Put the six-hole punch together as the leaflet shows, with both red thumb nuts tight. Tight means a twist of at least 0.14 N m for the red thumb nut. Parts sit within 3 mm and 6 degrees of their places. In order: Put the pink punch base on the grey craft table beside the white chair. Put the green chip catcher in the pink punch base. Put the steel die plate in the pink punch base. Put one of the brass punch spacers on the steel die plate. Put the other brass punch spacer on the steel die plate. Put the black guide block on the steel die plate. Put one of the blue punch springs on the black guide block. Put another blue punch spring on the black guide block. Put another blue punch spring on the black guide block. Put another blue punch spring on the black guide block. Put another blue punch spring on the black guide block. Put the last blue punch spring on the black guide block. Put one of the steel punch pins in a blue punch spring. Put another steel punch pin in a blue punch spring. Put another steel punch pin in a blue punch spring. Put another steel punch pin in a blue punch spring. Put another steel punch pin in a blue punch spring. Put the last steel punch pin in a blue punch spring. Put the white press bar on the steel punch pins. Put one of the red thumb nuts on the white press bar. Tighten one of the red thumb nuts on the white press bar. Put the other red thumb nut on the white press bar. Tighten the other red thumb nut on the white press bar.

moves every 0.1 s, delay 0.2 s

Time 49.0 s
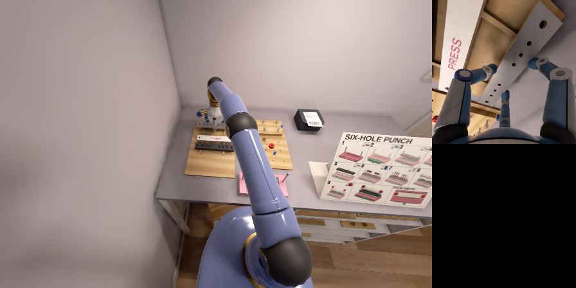C552 R501663415500600500509500600066t500478647i542528646m458528646e520590336 E505552

hold
hold
R506494492
R512490482
R518488472
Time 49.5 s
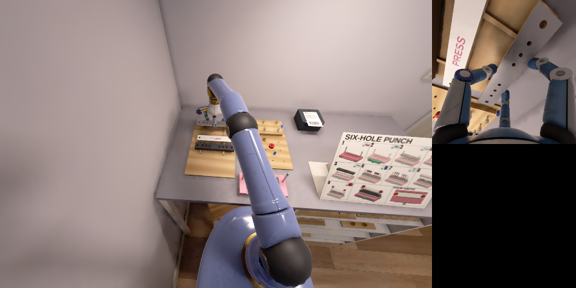C552 R501661414500600500508500600066t500478647i542528646m458529646e521587335 E505552

R522489465
R524489462
R525489461
R524489461
R524489462
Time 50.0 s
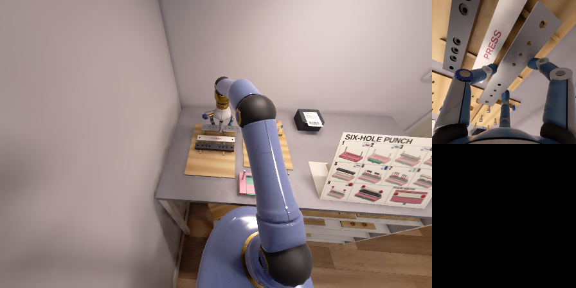C552 R512656398499600501508499600066t500478647i542528646m458528646e527561322 E505552

R524489462
R525490462
R525490462500500500500
R524490462
R524489462
